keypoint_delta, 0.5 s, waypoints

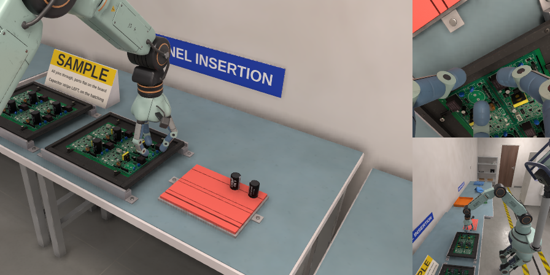R -110 597 891, 1 100 -1, -100 1 6, 35, tips 0 -26 147, 23 13 147, -22 13 146. Base. Camera 682, 2 54 84, 100 -4 0

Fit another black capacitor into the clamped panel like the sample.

R688502440494501502503501500t500500500i500500500m500500500
